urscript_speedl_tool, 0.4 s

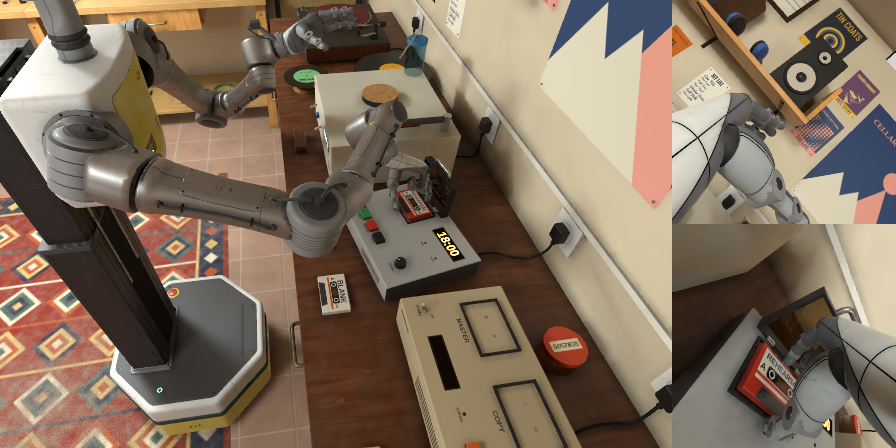R 195 750 784, 13 92 -37, 96 -3 28, 48, tips 12 7 134, 17 94 135, 7 48 68, -11 47 60. L 2 429 1058, 76 -17 -63, -56 30 -77, 104, tips 9 10 133, 25 -112 135, 7 -113 135, -11 -113 131. Camera 826, 0 73 68, 100 0 0

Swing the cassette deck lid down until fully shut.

speedl(in_tool([-0.013, -0.012, -0.053, 0.00, 0.00, 0.00]), a=5) # right
rq_move(137) # right
set_thumb([0.000, 0.000, 0.000]) # right
set_index([0.000, 0.000, 0.000]) # right
set_middle([0.000, 0.000, 0.000]) # right
set_ring([0.000, 0.000, 0.000]) # right
speedl(in_tool([-0.001, -0.001, 0.000, 0.00, 0.00, 0.00]), a=5) # left
rq_move(0) # left
set_thumb([0.000, 0.000, 0.000]) # left
set_index([0.000, 0.000, 0.000]) # left
set_middle([0.000, 0.000, 0.000]) # left
set_ring([0.000, 0.000, 0.000]) # left
